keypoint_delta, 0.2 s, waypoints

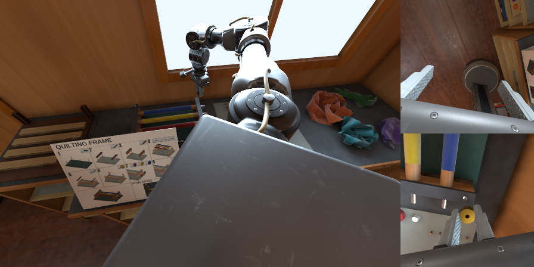R -5 551 702, 0 100 1, -56 -1 83, 23. L -585 284 -161, 0 100 0, 44 0 90, 110. Base. Head -64 53. Camera 701, 0 80 61, 100 0 0

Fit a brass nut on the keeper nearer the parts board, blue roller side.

R493503495487500518513501479 L500500500 B500500500
